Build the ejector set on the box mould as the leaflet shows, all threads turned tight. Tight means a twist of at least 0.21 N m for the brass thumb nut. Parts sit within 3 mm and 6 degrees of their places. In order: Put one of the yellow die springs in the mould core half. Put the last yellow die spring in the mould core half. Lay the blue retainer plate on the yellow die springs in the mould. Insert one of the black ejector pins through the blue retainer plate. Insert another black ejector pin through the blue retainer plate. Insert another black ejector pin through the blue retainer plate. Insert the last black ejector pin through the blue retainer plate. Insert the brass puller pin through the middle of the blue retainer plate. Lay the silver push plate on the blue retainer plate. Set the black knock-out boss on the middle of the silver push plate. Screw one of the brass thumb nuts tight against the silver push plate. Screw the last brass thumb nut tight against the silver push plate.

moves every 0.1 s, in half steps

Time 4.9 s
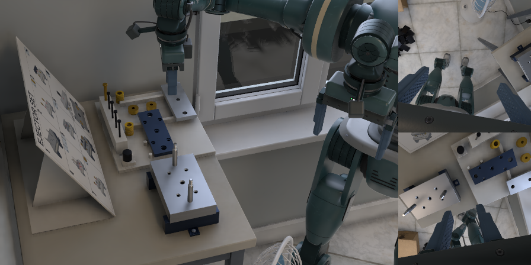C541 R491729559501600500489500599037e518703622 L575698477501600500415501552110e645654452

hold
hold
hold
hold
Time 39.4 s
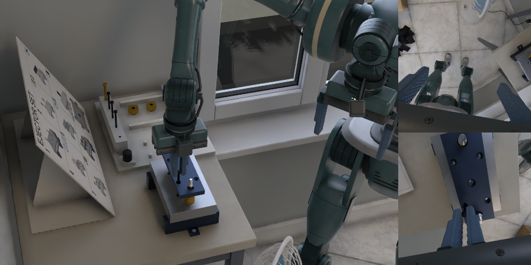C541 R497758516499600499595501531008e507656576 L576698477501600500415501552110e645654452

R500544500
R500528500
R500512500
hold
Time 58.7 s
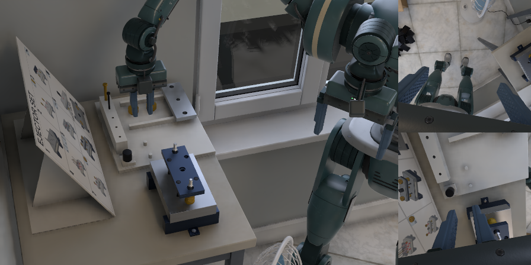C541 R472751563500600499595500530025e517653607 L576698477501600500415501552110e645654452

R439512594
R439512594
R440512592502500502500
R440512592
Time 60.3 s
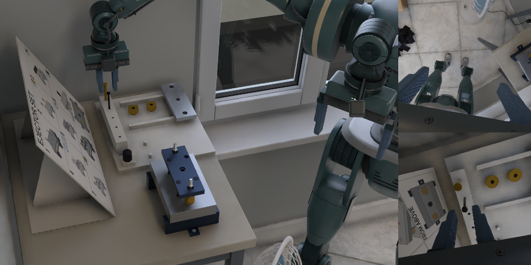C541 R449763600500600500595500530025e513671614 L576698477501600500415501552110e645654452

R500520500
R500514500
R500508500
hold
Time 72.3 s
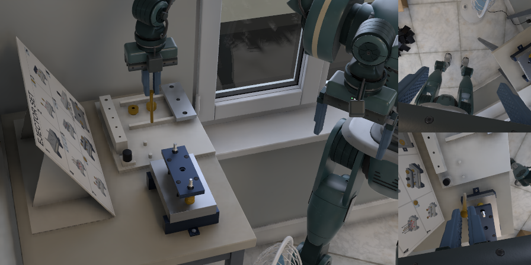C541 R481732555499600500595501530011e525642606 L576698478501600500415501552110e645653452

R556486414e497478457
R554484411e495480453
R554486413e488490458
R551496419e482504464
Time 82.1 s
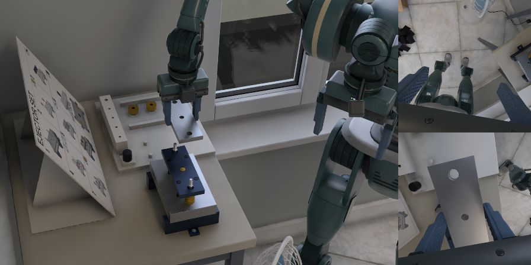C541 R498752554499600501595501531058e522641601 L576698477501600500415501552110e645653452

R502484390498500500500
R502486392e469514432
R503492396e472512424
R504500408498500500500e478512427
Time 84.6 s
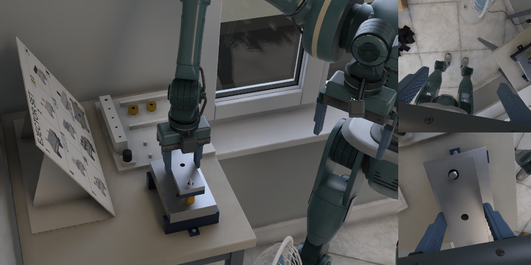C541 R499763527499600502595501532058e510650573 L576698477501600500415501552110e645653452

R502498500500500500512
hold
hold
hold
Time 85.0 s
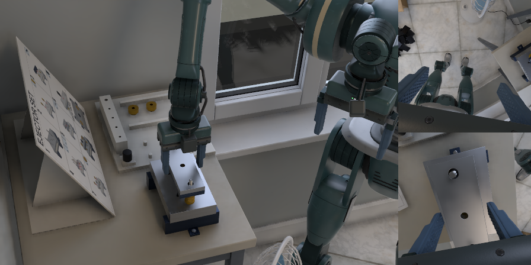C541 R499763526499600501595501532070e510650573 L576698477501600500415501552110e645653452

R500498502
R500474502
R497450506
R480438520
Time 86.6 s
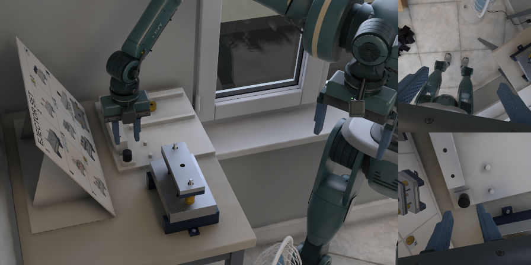C541 R464772558500600500595500530038e507669600 L576698477501600500415501552110e645653452

R500530500
R500512498
hold
hold
hold
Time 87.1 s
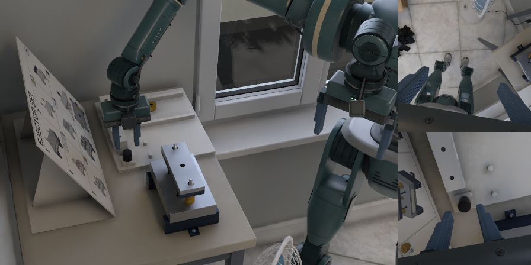C541 R464774558499600500595501530038e506672600 L576698477501600500415501552110e645653452

R500508498
R498518496
R498528498
R498532500
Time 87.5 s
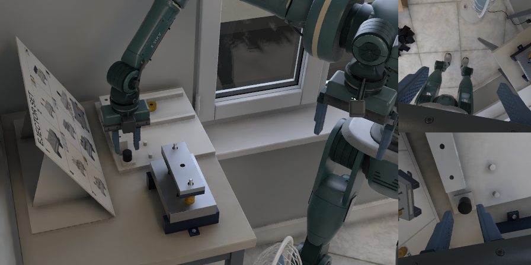C541 R464778558499600500595501530038e505675599 L576698477501600500415501552110e645653452

R500530500
R500522500
R500512500
hold
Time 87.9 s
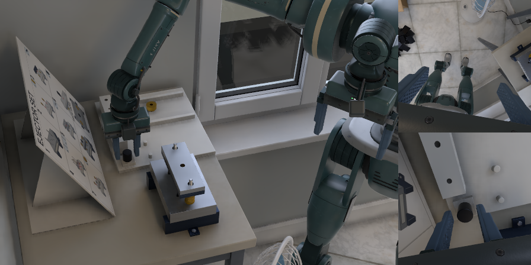C541 R464783558500600500595501530038e504677597 L576698477501600500415501552110e645653452

hold
R500500500500500500462
hold
hold
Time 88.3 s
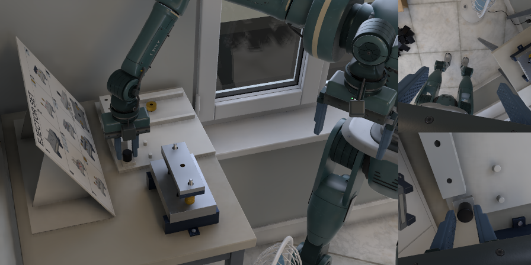C541 R464783558500600500595501530024e504677597 L576698477501600500415501552110e645653452

hold
hold
hold
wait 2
R500468500
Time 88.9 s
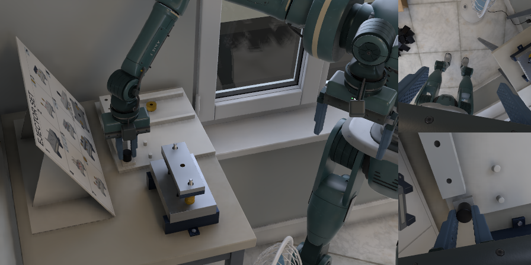C541 R464782558500600500595500530022e504677597 L576698477501600500415501552110e645653452

R500432498
R507406491e520442518
R518400486
R538412468
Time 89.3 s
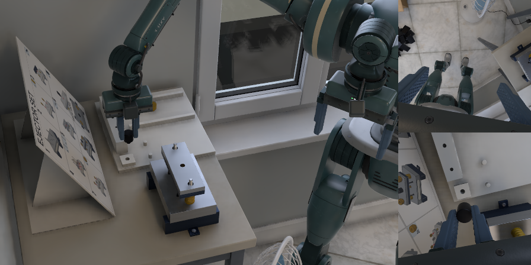C541 R466763555499600499595501530022e508666601 L576698477501600500415501552110e645654452

R560432450
R573450436
R578462428
R580468428
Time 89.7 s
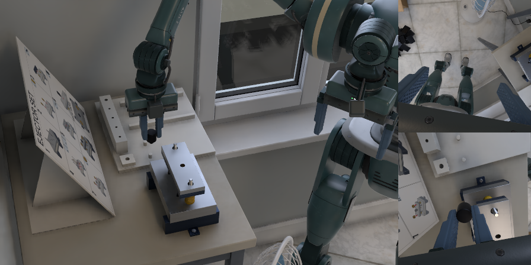C541 R482753541499600500595501530022e512654596 L576698477501600500415501552110e645654452

R578468430e511458457
R574474432
R567486437
R545502461
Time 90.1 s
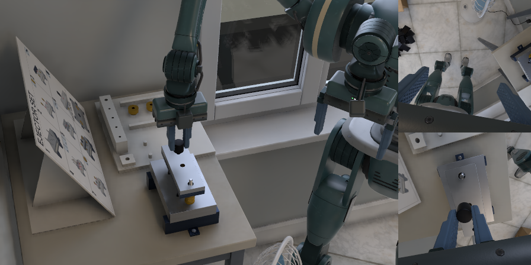C541 R498748528499600500595501531022e514647586 L576698477501600500415501552110e645653452

R518514484
R504512496
hold
hold
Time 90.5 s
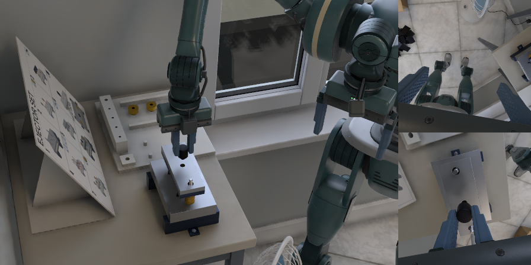C541 R499750527499600499595501530022e513647583 L576698478501600500415501552110e645654452

R498508496
R499516494498500500500
R498518496
R500516500
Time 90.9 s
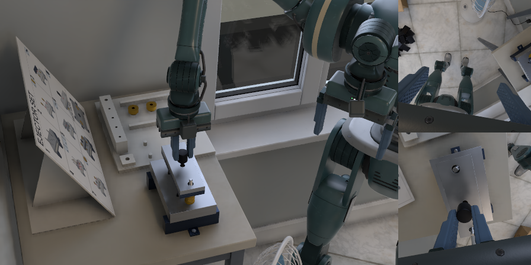C541 R499753526500600499595501531022e512648582 L576698477501600500415501552110e645654452

R500516500
R500516500
R500514500
R500516502
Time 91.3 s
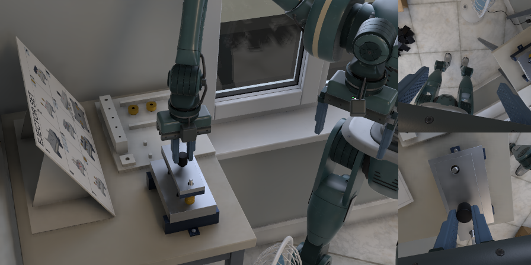C541 R499755526499600498595502530022e511649580 L576697478501600500415501552110e645653452

R500518502
hold
hold
R500500502
R500484502
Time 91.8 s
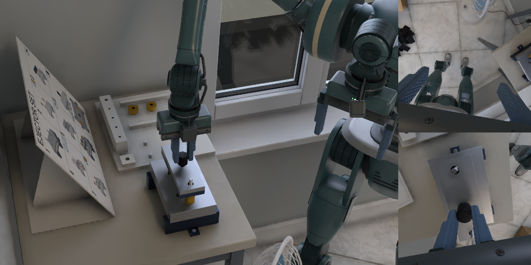C541 R499755526499600498595501530022e511649581 L576698477501600500415501552110e645654452

R500470500
R502468500
R502482500
hold
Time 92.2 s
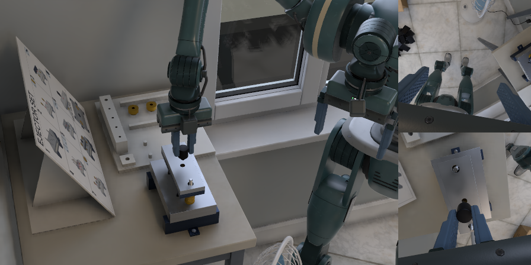C541 R499750526499600498595501530022e513647583 L576698478501600500415501552110e645654452

hold
hold
R498512500
R498524500
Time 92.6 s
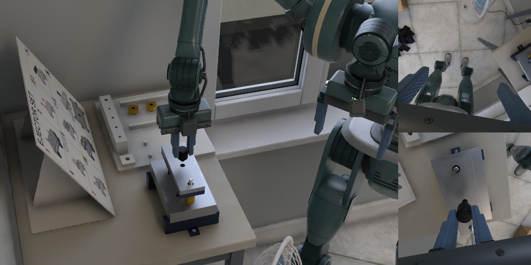C541 R499752526500600499595501530022e513647583 L576698478501600500415501552110e645653452

R500528500
R500522500
R500518500
R500516502
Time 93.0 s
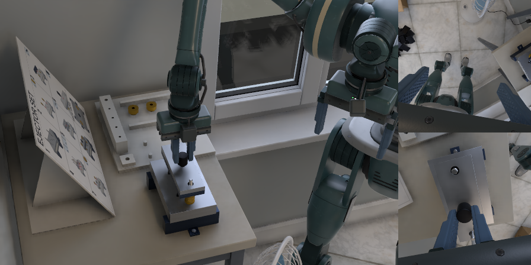C541 R499756526500600499595501530022e511649581 L576698478501600500415501552110e645653452

hold
hold
hold
hold
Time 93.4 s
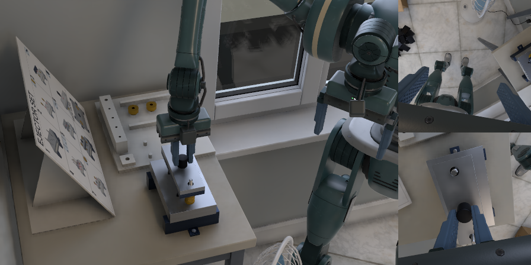C541 R499757526500600498595501530022e511650580 L576698478501600500415501552110e645654452

hold
R500500498500500500513
hold
R500502500
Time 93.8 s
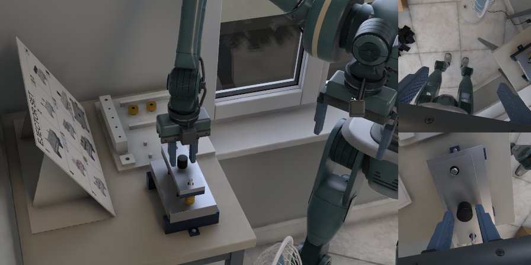C541 R499757526500600498595501530035e511650580 L576698477501600500415501552110e645654452

hold
R498484504
R497456510500498500500
R486450533500492500500e519482550
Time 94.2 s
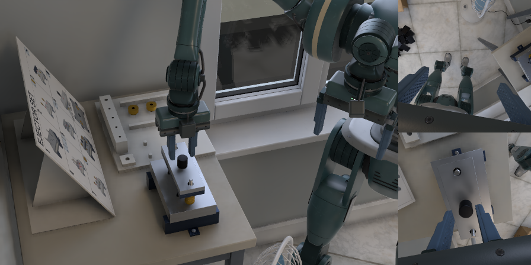C541 R498752528499600498595501532035e512649583 L576698477501600500415501552110e645654452

R473472565500486500500
R464502587500480500507
R461524594502478500500
R459532594502478500500
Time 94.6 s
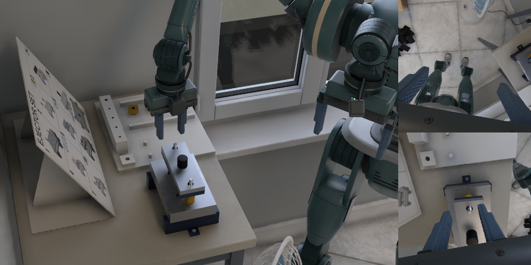C541 R490753546500600499589501545042e515650599 L576698478501600500415501552110e645653452

R459534594502478500500
R459534596500476502500
R459534596500478502500
R459532596502478502500
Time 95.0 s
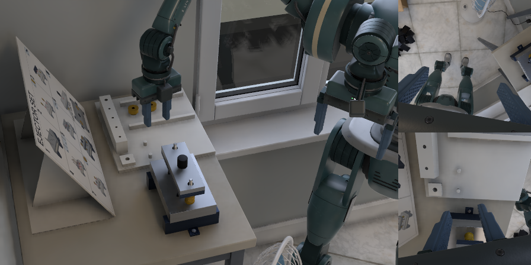C541 R481760567499600498580501559042e518654610 L576698478501600500415501552110e645653452

R459534594502478500500
R459534594502478500500
R459534596502478500500
R459532596502476502500
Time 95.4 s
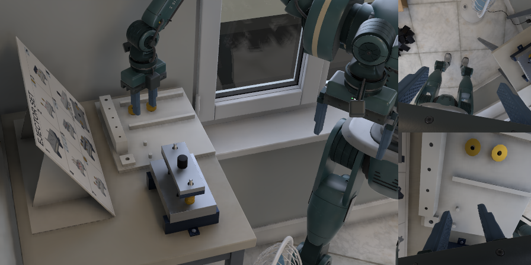C541 R472767588500600499570500572042e519659615 L576698477501600500415501552110e645653452

R459532594500476502500
R462536588500478500500
R465542581502480500500
R474540557502486502500
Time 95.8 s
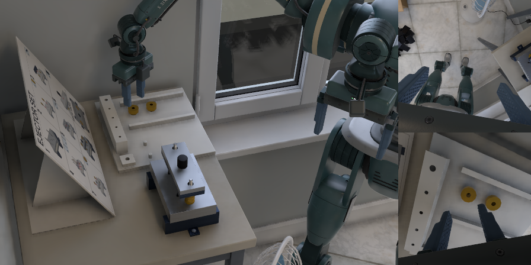C541 R464775606500600500558500582042e518667619 L576698478501600500415501552110e645653452

R487530529
R497518508502498500500
R500508502
hold
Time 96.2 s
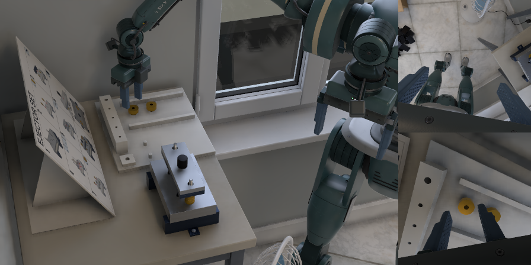C541 R463779608500600500556500583042e516671619 L576698477501600500415501552110e645653452

hold
hold
R502502500
R504508502500498500500
R504522502
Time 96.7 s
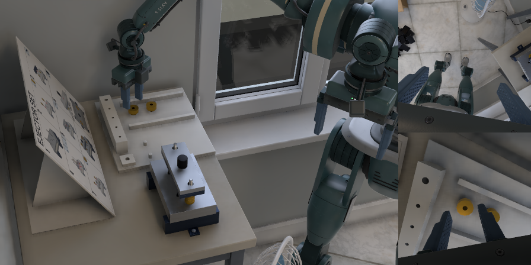C541 R464780608500600500556500583042e516672619 L576698477501600500415501552110e645653452

R502532500
R500530500
R500524500
hold
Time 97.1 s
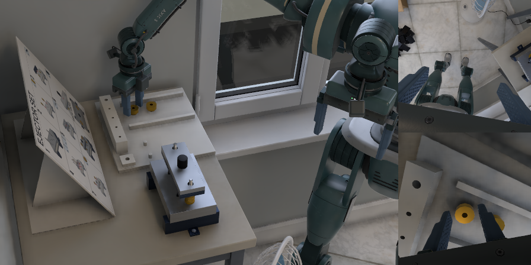C541 R464786608500600500556500583042e515676618 L576698477501600500415501552110e645653452

R500504500
hold
R500500500500500500460
R500500500500500500460
R500500500500500500461
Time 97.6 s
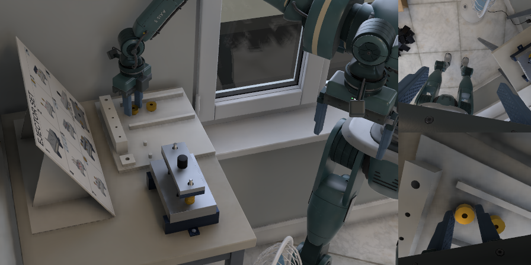C541 R464786608500600500556500583030e514676618 L576698477501600500415501552110e645653452

hold
hold
hold
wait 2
R503468494500498500500
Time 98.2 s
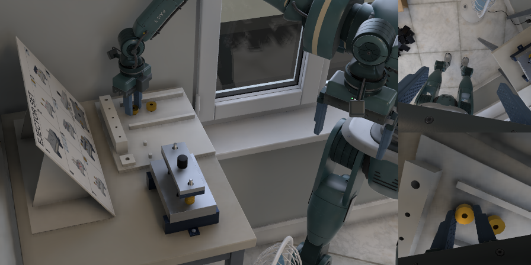C541 R464786608500600500556500583028e514676618 L576698477501600500415501552110e645653452

R506438487500492500500
R516424462500478500500
R527430435498464500500
R533444417498456500500
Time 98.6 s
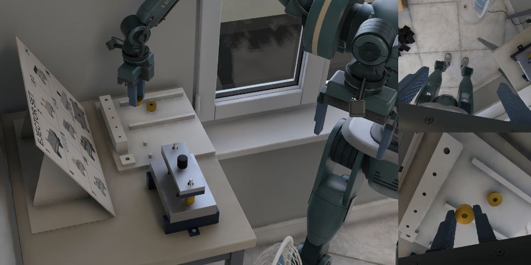C541 R468770598499600500538501592028e519665619 L576698477501600500415501552110e645653452

R538458410500450500500
R538466408500448500500
R538466408500448498500
R539466406500448498500
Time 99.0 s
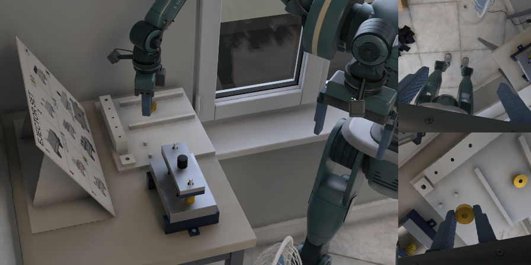C541 R476762578500600500500500600028e520660618 L576698477501600500415501552110e645653452

R538466408500450500500
R536466407498450500500
R536466407498448500500
R538466408500448500500
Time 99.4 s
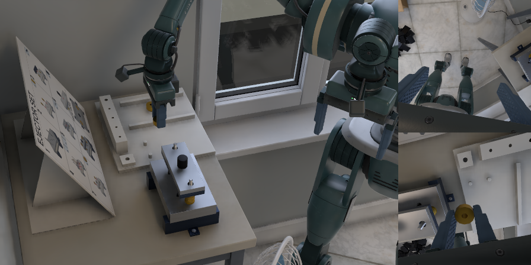C541 R485755558499600500462500593028e517663616 L576698478501600500415501552110e645653452

R538468408500448500500e472546483
R536470413500452498500e468564480
R533470417500454498500
R528474429498460500500
